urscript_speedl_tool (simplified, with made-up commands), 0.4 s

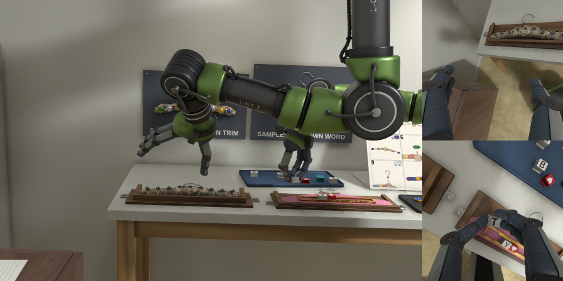R 241 349 1247, -3 97 23, 75 -13 65, 15, tips 0 -16 145, 12 12 145, -12 19 146. L -72 253 1002, -39 76 51, 92 36 17, 126, tips 0 75 145, 12 -74 147, -12 -74 147. Base. Camera 422, 1 20 98, 100 -4 0

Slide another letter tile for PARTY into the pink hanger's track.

right: speedl(in_tool([-0.090, 0.003, 0.020, -0.10, -0.08, 0.67]), a=5)
right: rq_move(254)
right: set_thumb([0.000, 0.000, 0.000])
right: set_index([0.000, 0.000, 0.000])
right: set_middle([0.000, 0.000, 0.000])
left: speedl(in_tool([0.000, 0.001, -0.001, 0.00, 0.00, 0.00]), a=5)
left: rq_move(0)
left: set_thumb([0.000, 0.000, 0.000])
left: set_index([0.000, 0.000, 0.000])
left: set_middle([0.000, 0.000, 0.000])
set_base([0.000, 0.000, 0.000])
